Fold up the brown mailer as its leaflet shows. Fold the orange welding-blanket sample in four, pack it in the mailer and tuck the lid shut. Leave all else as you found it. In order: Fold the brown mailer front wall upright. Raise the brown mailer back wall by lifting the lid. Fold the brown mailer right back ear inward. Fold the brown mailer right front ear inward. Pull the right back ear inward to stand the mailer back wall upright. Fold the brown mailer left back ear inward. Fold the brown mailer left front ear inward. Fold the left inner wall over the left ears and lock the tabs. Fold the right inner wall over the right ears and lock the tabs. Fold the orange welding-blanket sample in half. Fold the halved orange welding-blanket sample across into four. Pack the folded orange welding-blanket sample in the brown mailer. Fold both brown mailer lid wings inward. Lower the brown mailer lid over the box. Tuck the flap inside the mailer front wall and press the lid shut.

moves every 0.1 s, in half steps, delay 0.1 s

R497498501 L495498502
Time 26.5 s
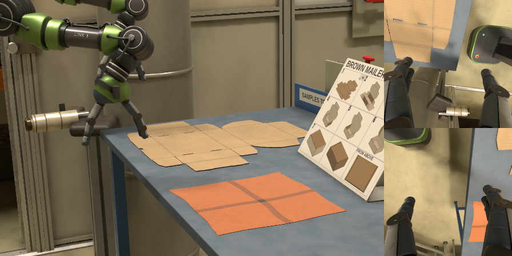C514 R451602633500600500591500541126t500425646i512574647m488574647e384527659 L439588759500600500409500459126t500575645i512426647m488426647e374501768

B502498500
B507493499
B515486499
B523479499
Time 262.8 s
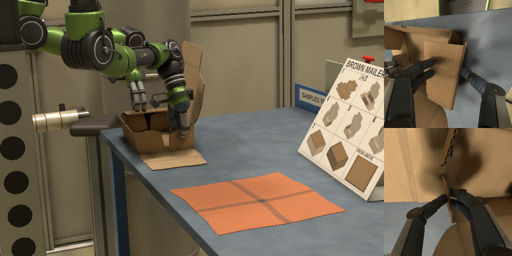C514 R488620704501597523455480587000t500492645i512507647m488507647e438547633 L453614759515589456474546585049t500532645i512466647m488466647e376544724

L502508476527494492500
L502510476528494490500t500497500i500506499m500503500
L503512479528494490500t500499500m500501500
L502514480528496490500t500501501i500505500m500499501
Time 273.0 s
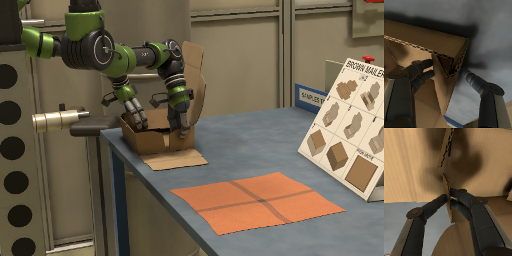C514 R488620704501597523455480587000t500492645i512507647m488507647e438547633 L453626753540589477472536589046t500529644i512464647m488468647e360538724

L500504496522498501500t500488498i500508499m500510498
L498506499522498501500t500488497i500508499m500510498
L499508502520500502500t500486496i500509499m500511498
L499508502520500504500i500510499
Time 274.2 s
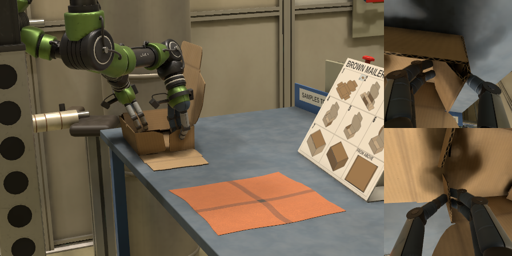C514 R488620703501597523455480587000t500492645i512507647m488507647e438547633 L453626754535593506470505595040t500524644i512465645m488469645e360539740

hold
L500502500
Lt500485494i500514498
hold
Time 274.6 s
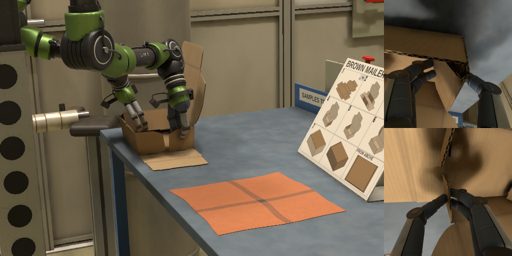C514 R488620704501597523455480587000t500492645i512507647m488507647e438547633 L453626754537593502470510595039t500525644i512466646m488470646e358539739

Lt500484494i500515498m500515497
hold
L499502502502500501500t500482493i500516497m500516496
hold
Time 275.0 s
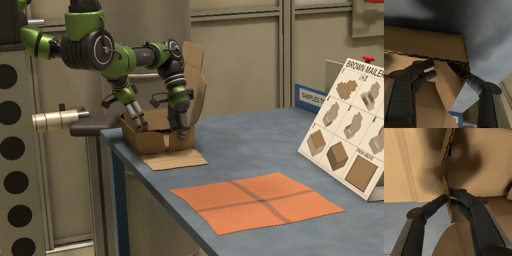C514 R488620704501597523455480587000t500492645i512507647m488507647e438547633 L453626754537593502470509595039t500525644i512467646m488471646e359539739

Lt500481493i500517497m500517496
Lt500480492i500518497m500518495
Rt500505498i500495498m500496499 L500502500t500484494i500515497m500515496
Rt500501500i500499500m500499500 Lt500488497i500511499m500511498
Rt500499500i500501500m500501500 Lt500491497i500509499m500509498
Rt500497500i500503500m500503500 Lt500493498i500507500m500507499
Rt500496500i500504500m500504500 Lt500494499i500506500m500506499
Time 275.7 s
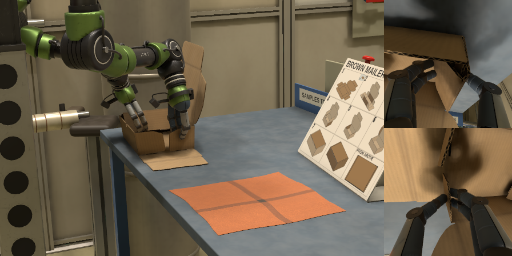C514 R488620704501597523455480587000t500491646i512508647m488508648e438547633 L453626754537593502471509595039t500525644i512466646m488471646e359539739

Lt500495499i500505500m500505499
Ri500502500m500503500 Lt500496499i500505500m500504499
Li500504500
Rt500497500i500503499m500504499 Lm500503500
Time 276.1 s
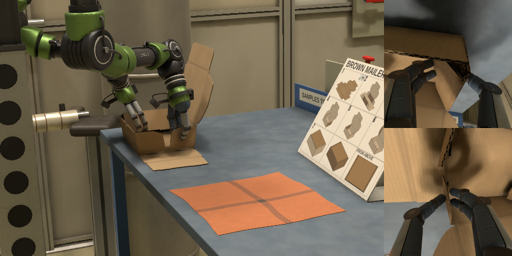C514 R489620704501597523455480587008t500487646i512512647m488512647e438547633 L453626754537593502471509595040t500526645i512466646m488471646e359539739

Rt500497500 Lt500496499
Rt500497500i500503500 Li500504500
Lt500497499
Rt500496500i500504500m500504500
Ri500504500
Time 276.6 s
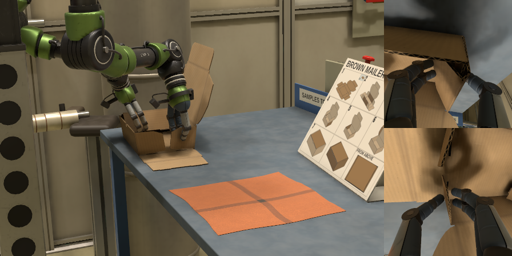C514 R489620704501597523455480587014t500484646i512515647m488515646e438547633 L453626754537593502470509595041t500526645i512466646m488470646e359539739

Li500503500
Rm500501500
Rt500497500i500503500m500503500
hold
hold
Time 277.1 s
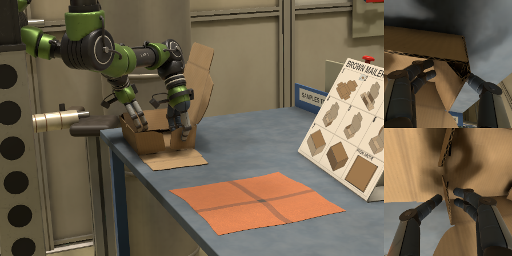C514 R489620704501597523455480587022t500480646i512519647m488519647e438547633 L453626754537593502471509595041t500526645i512465646m488470646e359539739

hold
R498494499
R498482499
R500466500t500499500i500501500m500501500
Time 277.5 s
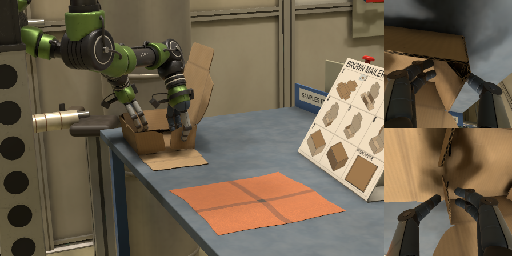C514 R488620704501597523455480587026t500478646i512521647m488521647e438547633 L453626754537593502471509595041t500526645i512465646m488470646e359539739

R499452502
R498448508500502500500t500499500i500501500
R495452518501504503500
R492462532502506505500
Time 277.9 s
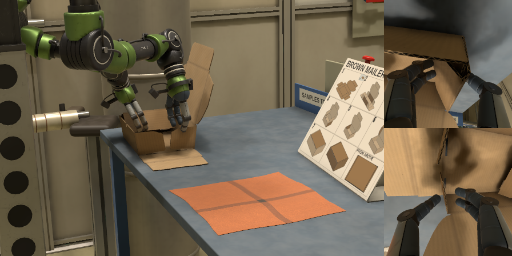C514 R488612704501597523456480587028t500477646i512522647m488522647e437547632 L453626754537593502471509595041t500526645i512465646m488470646e359539739

R489474544502508508500
R486486554504510509500t500501500i500499500m500499500
R485492560504512509500
R483494564504512509500t500503499
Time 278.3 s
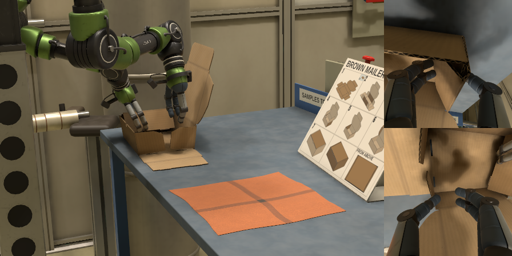C514 R486608712498597525461476589027t500477646i512522647m488522647e440547637 L453626754537593502471509595041t500526644i512465646m488470646e359539739

R483494564503512511500t500501500i500499500m500499500
R481494563503512511500t500502500i500499500m500499500 Li500504500
R483494564504512509500t500505499i500496499m500496499
R481494563503508506500t500501500i500499500m500499500
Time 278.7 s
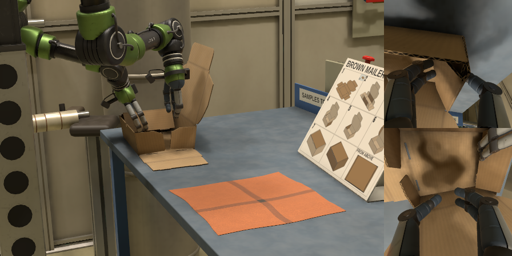C514 R483607723494596527469473591024t500479645i512520647m488521647e444547646 L453626754537593502471509595041t500526644i512465646m488470646e359539739

R480496565502504505500i500499500m500499500
R480498565t500501500
R480500565t500504499i500497499m500497499
R480500565t500501500i500499500m500499500
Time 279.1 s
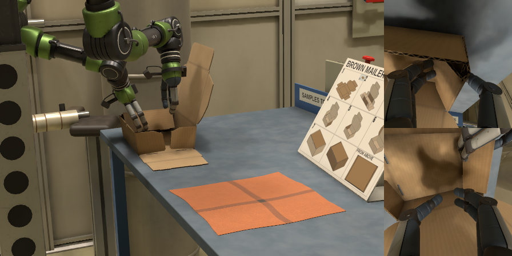C514 R480606733492596528473471592021t500481645i512519646m488519646e447545655 L453626754537593502471509595041t500526644i512465646m488470646e359539739

R480502565502498501500t500503499i500497499m500497499
R480502565t500499500i500501500m500501500
R480502565502496501500t500503500i500498500m500498500
R480504562t500499501i500501501m500501501
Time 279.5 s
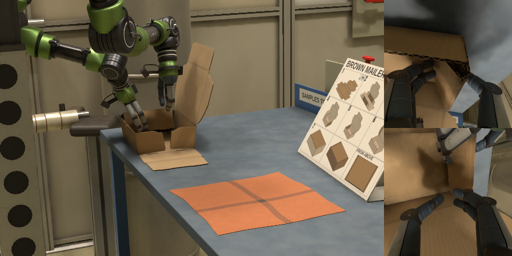C514 R476607746491596528472471592017t500483645i512517646m488518646e449542664 L453626754537593502471509595041t500526644i512465646m488470646e359539739

R482508558t500502500i500498500m500498500 Lt500498500
R485514549t500499501i500499501m500499501
R489514537t500502500i500499500m500498500
R492512523t500499500m500499500
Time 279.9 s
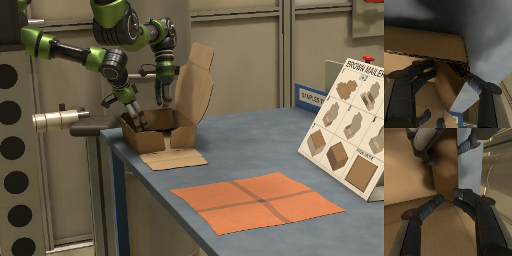C514 R474609757491596528471471591015t500484645i512516647m488517647e450538674 L453626754537593502471509595041t500526645i512465646m488470646e359539739

Rt500499500
R497502501
hold
hold
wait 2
